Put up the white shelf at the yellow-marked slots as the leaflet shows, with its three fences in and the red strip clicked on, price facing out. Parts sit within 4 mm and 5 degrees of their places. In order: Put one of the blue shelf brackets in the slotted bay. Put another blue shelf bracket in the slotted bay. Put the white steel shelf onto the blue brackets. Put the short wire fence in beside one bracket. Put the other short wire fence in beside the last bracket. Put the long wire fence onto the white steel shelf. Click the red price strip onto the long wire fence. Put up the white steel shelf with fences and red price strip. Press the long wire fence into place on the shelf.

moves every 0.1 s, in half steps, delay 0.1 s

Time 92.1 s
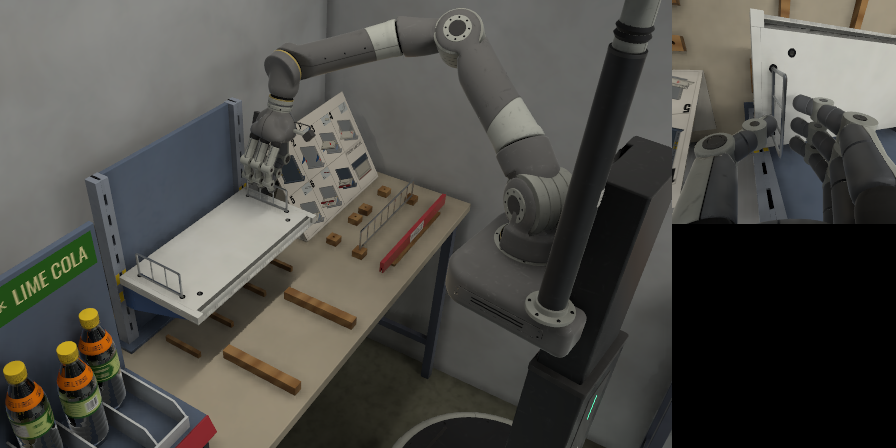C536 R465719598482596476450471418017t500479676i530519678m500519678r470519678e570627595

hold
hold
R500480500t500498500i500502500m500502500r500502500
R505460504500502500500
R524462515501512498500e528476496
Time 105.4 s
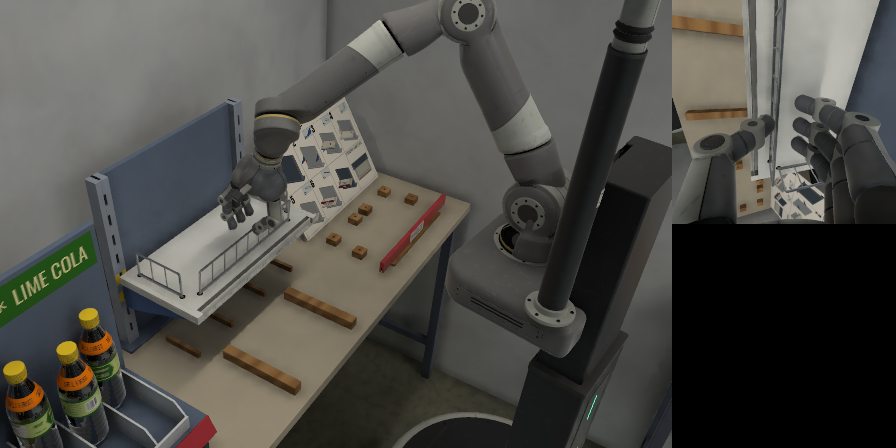C536 R460714548476596515417472549023t500476676i530522678m500522678r470522678e561598549

R595490524493502490500
R602500527492502487500
R600510533491500486500
R596518542490500483500e543488513
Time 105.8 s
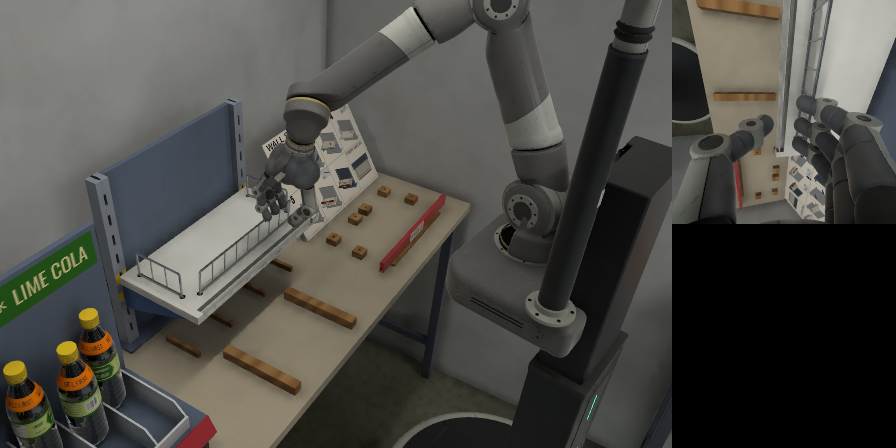C536 R481712554483598510416480550025t500475676i530523678m500523678r470523678e574591547

R590528550490502483500e533496523
R583536560491502486500
R576542565492500487500
R571544569493500490500
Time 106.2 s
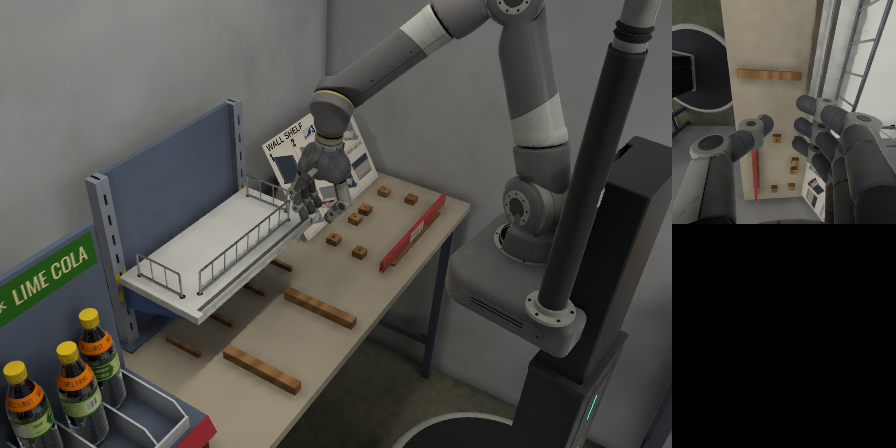C536 R500718565493600504415492552025t500475676i530523678m500523678r470523678e582590551

R568546569494502491500
R567546571498502493500
R567548568
R567546568
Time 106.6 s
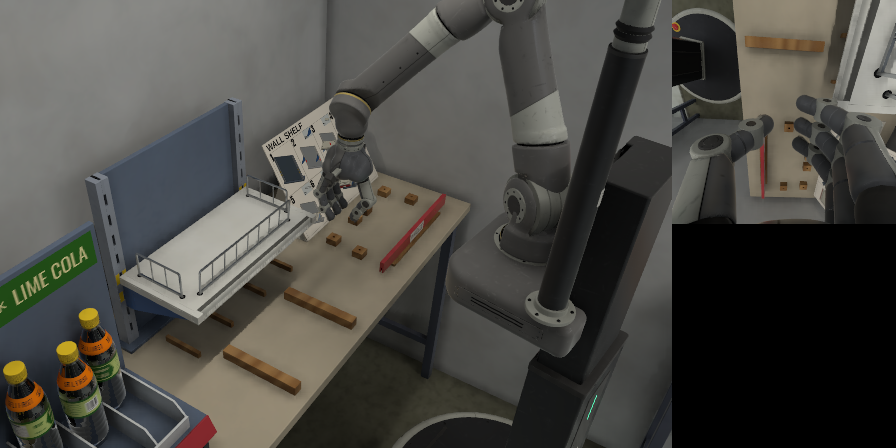C536 R515729581499600500415499552025t500475676i530523678m500523678r470523678e585592559

R568544569503500502500e526512535
R569546567504500505500
R569546567505500506500
R569546567508500509500
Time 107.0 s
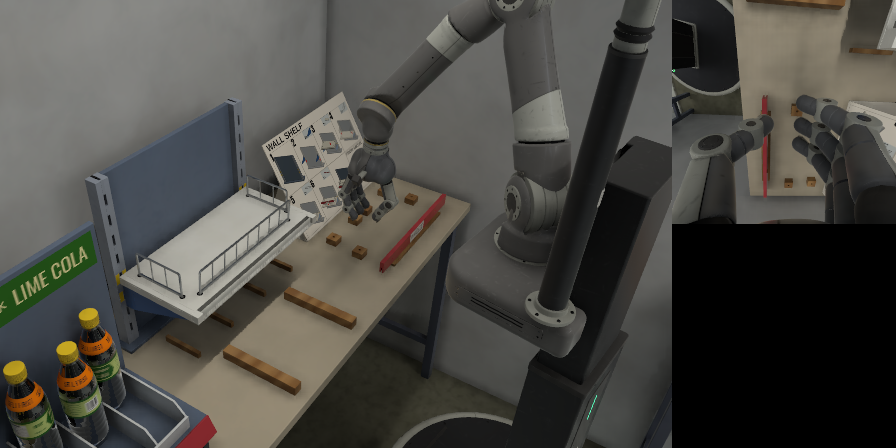C536 R530739596496600501415496552025t500475676i530523678m500523678r470523678e590595567

R568544566509502512500
R571546566508502513500
R569546567509500514500
R569548567510500513500
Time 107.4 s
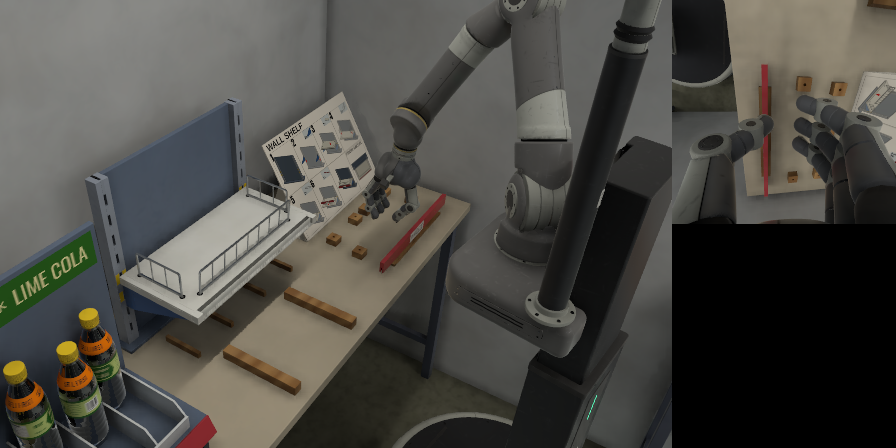C536 R545750611487599507416486552025t500475676i530523678m500523678r470523678e598598574

R567548568510502513500
R562550567510502513500
R559552565509500512500
R552552557507500510500
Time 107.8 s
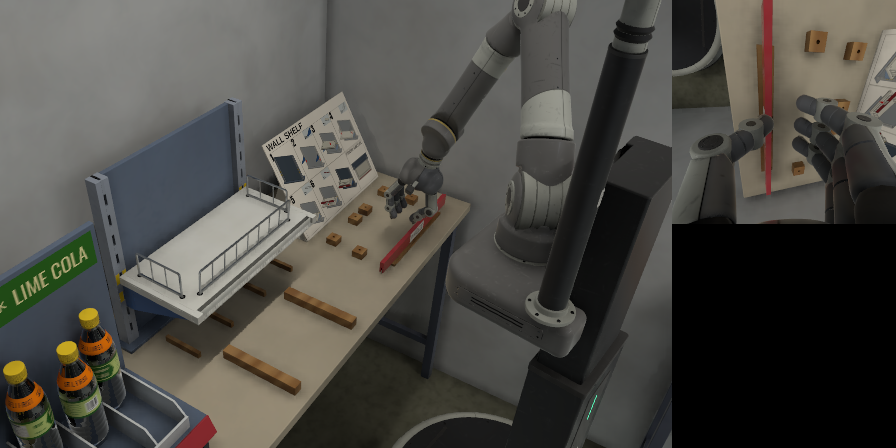C536 R559761626478597513418474551025t500475676i530523678m500523678r470523678e608605584

R537540543
R524528528503502502500
R512512514
R504504505
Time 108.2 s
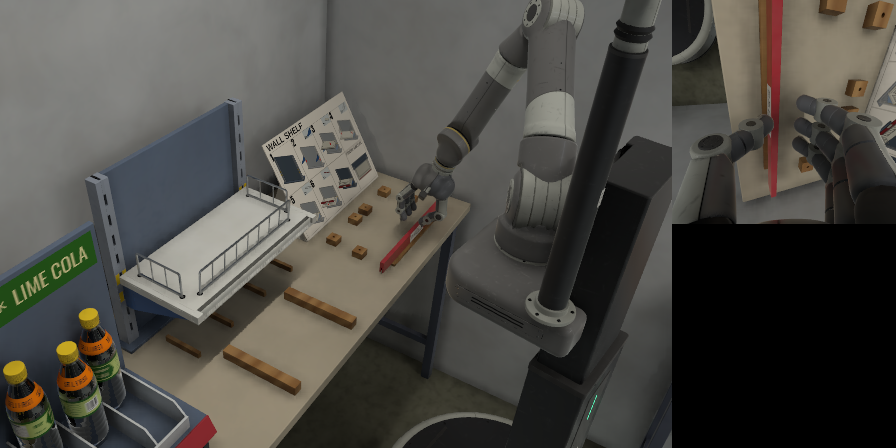C536 R566769634474595516420469551025t500475676i530523678m500523678r470523678e616614593

hold
hold
R498512499
R501528498
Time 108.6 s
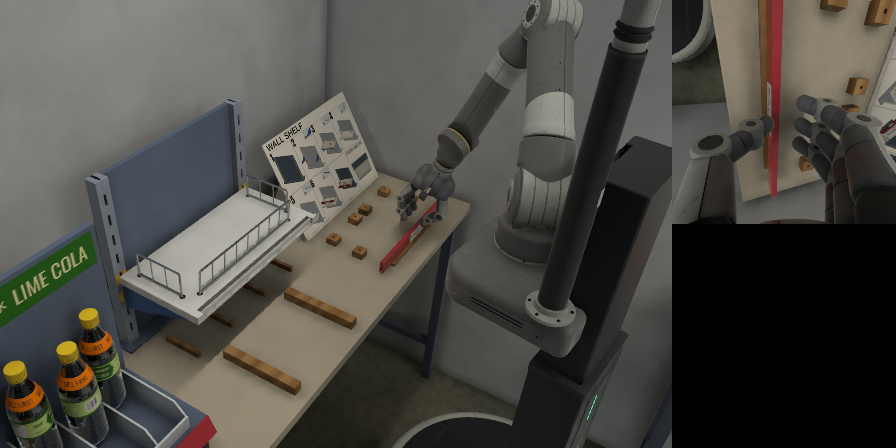C536 R566769635474595516420469551025t500475676i530523678m500523678r470523678e616615593

R500532500
R500530500
R498526499
R501522498
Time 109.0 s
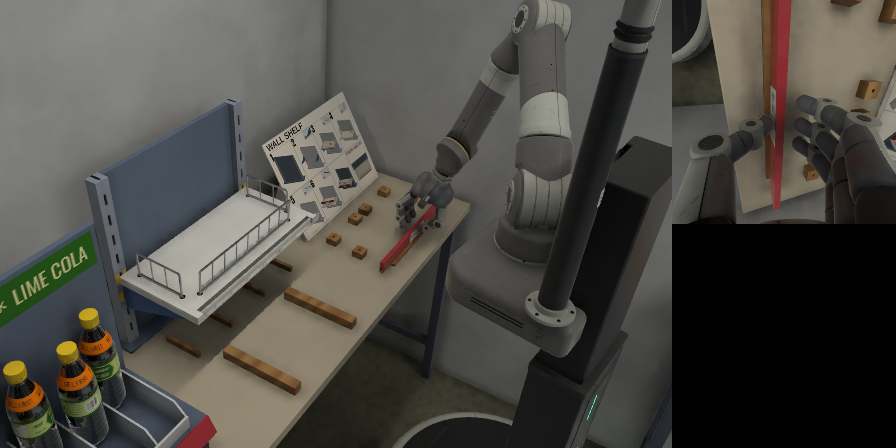C536 R566776635474595516420469551025t500475676i530523678m500523678r470523678e612619597

R500514500
hold
hold
R500498500t500505500i500496500m500495500r500496500
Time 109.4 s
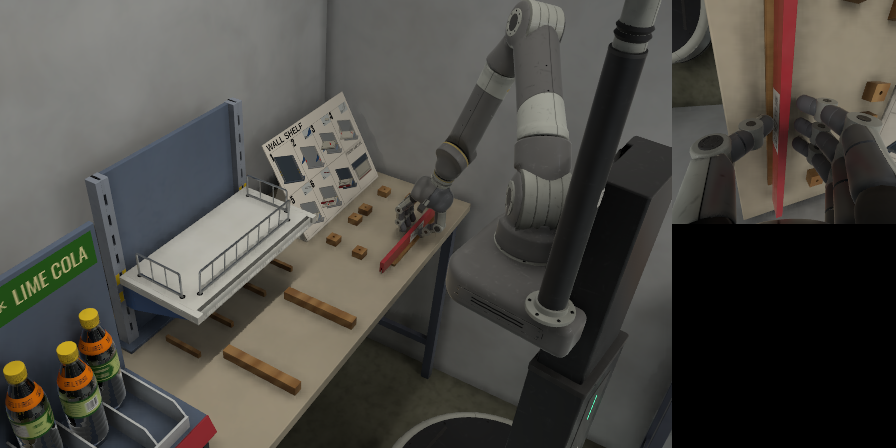C536 R566779635474595516420469551025t500475676i530523678m500523678r470523678e610621598

Rt500506500i500495500m500494500r500495500
Ri500495500r500495500
Rt500506500i500495500m500494500r500495500
Rt500506500i500495500m500494500r500495500
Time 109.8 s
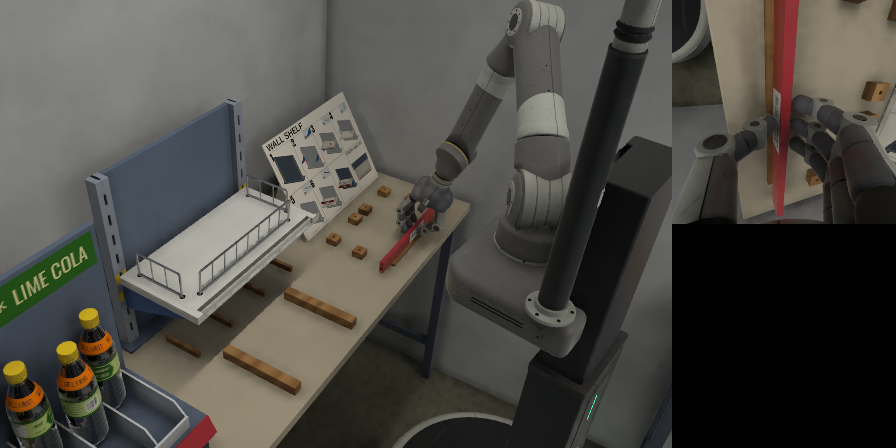C536 R566779635474595516420469551015t500480676i530519678m500518678r470519678e610620598

Rt500503500i500495500m500494500r500495500
Rt500500499i500495500m500499499r500495500
Rt500503499i500499500m500498499r500499500
Rt500507497i500499499m500497498r500499499
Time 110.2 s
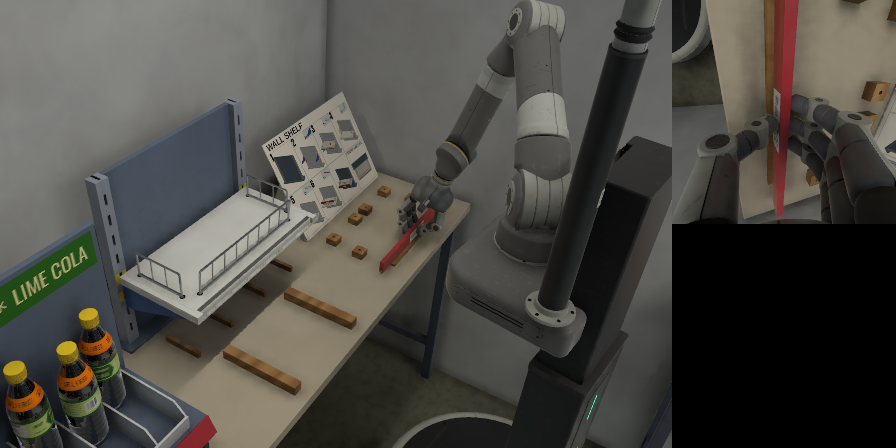C536 R566778635474595516420469551011t500480677i530514679m500514679r470514679e610620598

Rt500511497i500499499m500496499r500499499
Rt500512496i500497498m500495498r500497498
hold
Rt500510496r500496498
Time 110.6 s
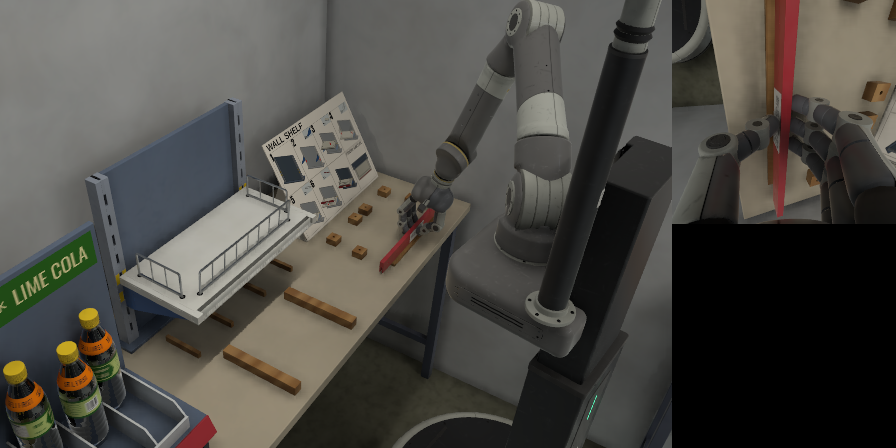C536 R567779635474595516420469551009t500482676i530514678m500514678r470515678e610620598

hold
hold
R499478502
R497452500500502497500
R493432492498506496500
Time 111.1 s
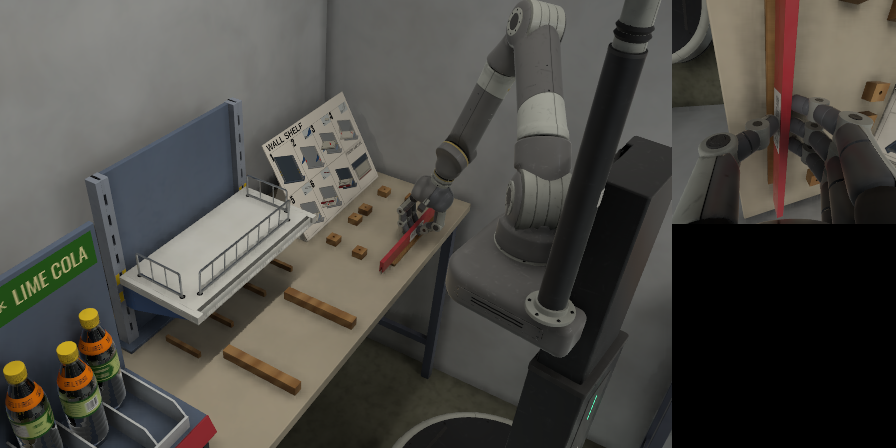C536 R566777635474595516420470551008t500482676i530514678m500514678r470515678e611619597

R486424479495508494500
R469428462494512491500
R455440441493514490500e447444440
R443450427493516490500
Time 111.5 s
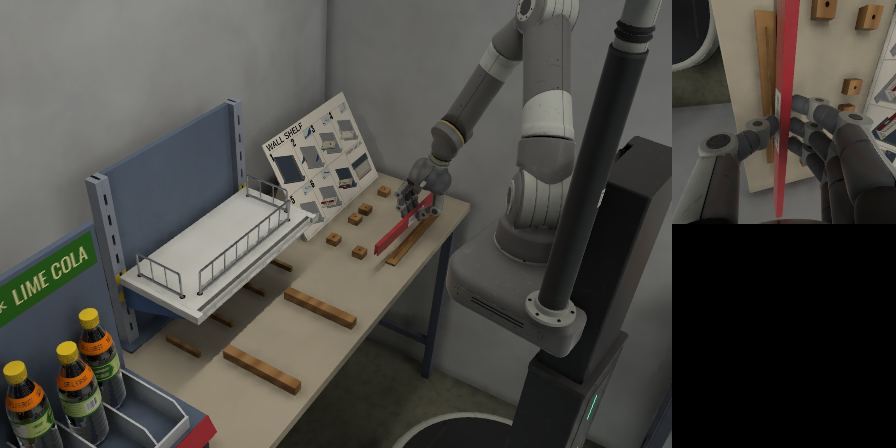C536 R563762630480597515422475557008t500482676i530514678m500514678r470514677e609607586

R439456421493516490500
R437458420493516490500
R437458420493514490500
R439458421494512491500
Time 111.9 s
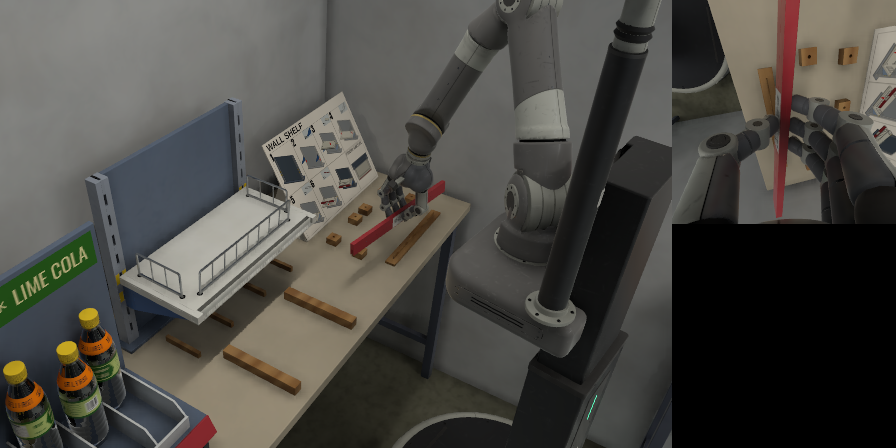C536 R550751613489599513428483567008t500482676i530514678m500514678r470514677e594597572

R440460420494512491500
R439460419496510495500
R437460420498506496500
R436462422498502499500
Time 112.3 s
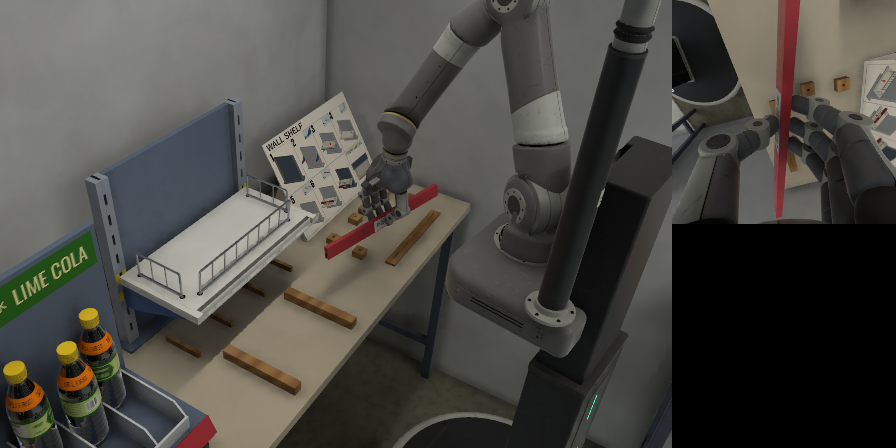C536 R537742596496599511434489574008t500482676i530514678m500514678r470514677e587592558

R432466424500500503500e491488463
R428468426504496505500e491490466
R427472427505494506500
R426474429506492509500
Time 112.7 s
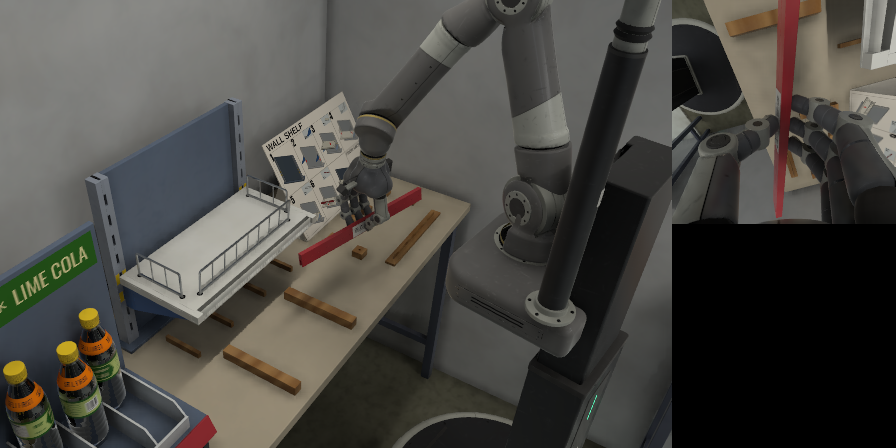C536 R523734579495599512434488574008t500482676i530514678m500514678r470514677e584589548

R425476431506488512500
R422478434508486513500
R419480434509486514500
R418482433510484517500
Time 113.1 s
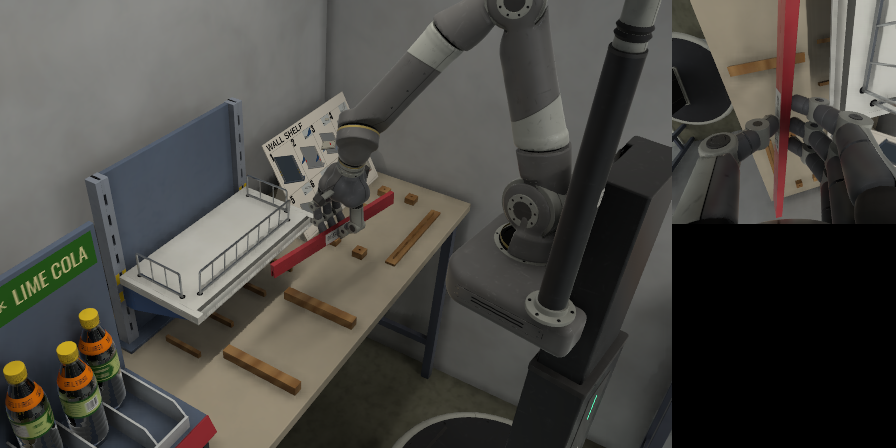C536 R506729563486598517429478567008t500482676i530514678m500514678r470514677e580588541

R421482433510482517500
R418482436510482517500
R416488442510484517500
R414496455509488514500
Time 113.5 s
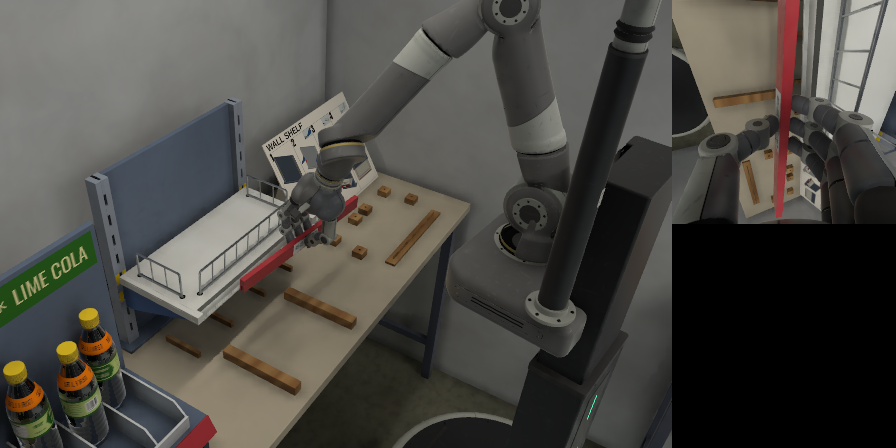C536 R487725549472594522425465556008t500482676i530514678m500514678r470514677e575588536

R417504470506490512500e449522501
R434508485504492508500
R456508495
R478504499
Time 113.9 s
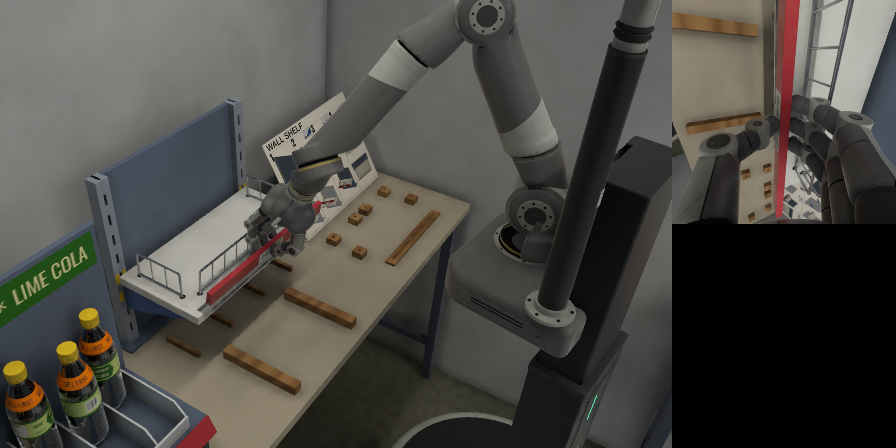C536 R470725541463590524424456548008t500482676i530514678m500514678r470514677e564593535

R494500501500500503500
hold
hold
hold
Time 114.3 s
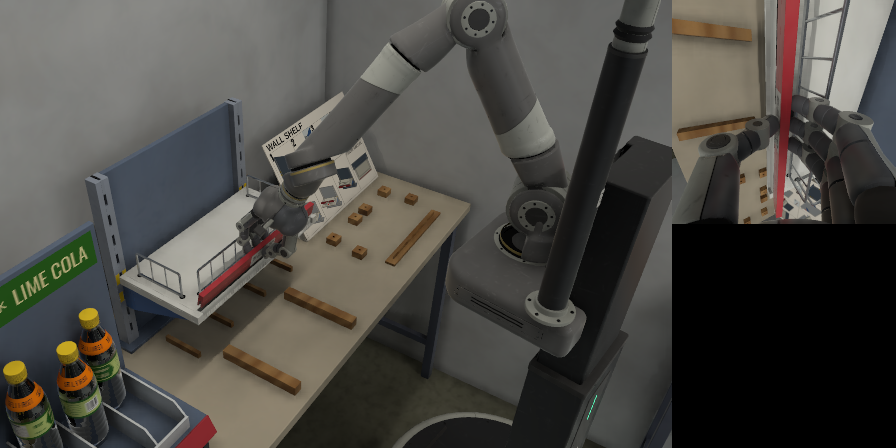C536 R467726541462589524424455548008t500482676i530514678m500514678r470514677e562594535

hold
R502506501
R503510500498498499500
R503512500
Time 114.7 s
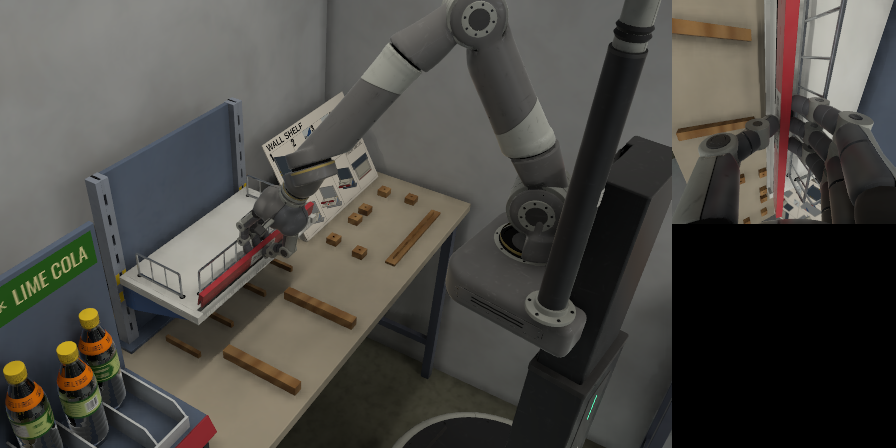C536 R467726541462589524425455548008t500482676i530514678m500514678r470514677e562594535

R502512501
R500514500
R500514500
R499514502
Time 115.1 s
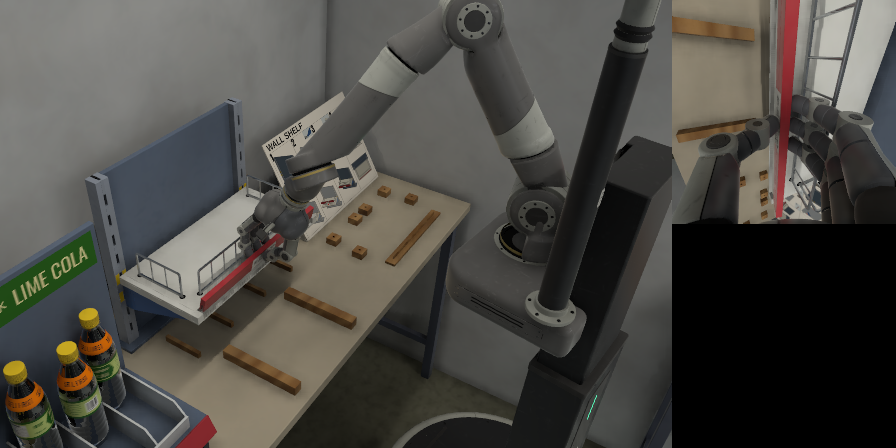C536 R467729541462590523424456547008t500482676i530514678m500514678r470514677e560595536

R498510499
R498504499
Rm500496500r500498500
hold
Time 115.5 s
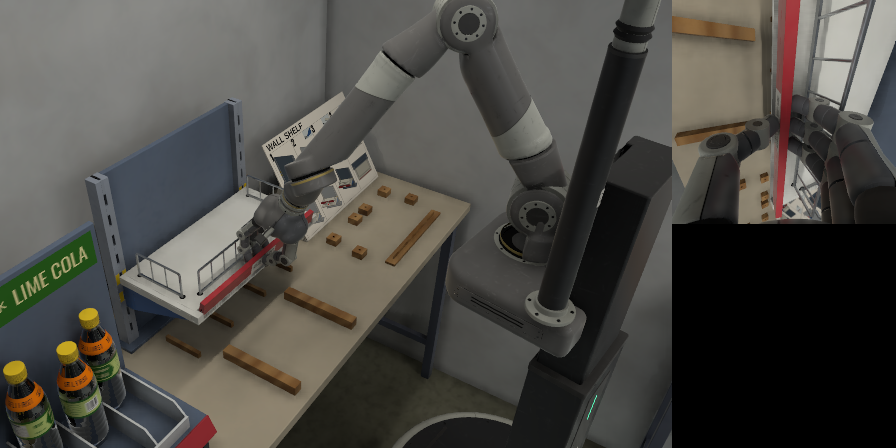C536 R467732541462590523424456547008t500482676i530514678m500514678r470514677e558596536

hold
R500500500
Rt500506498i500498500m500497499
Rt500501500i500499500m500499500r500499500
